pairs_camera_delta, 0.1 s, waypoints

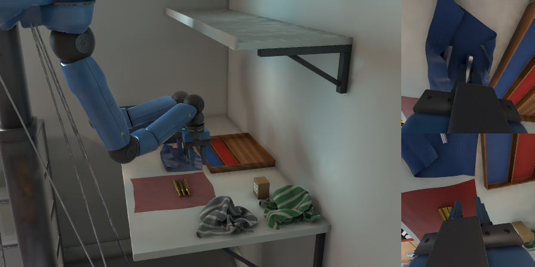R -10 106 1559, 7 93 36, 97 -14 19, 32. L -74 74 1753, 2 94 35, 97 -10 21, 15. Base. Camera 709, -1 -94 -35

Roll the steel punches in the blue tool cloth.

R: position x=+0 y=+0 z=+0 | L: position x=-15 y=+1 z=+4 rotation rx=+0.4 ry=+2.8 rz=+1.3 grip=-2 | base forward=+0 left=+0 turn_left=+0.0
